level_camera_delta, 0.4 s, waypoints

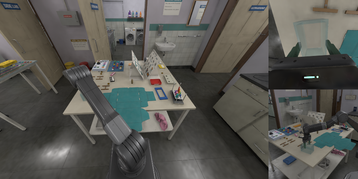R -487 594 686, 0 100 0, 98 0 21, 82. Base. Head -4 40. Camera 674, 0 65 76, 100 0 0

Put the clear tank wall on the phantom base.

R501421500500500500490 B500500500 E501500
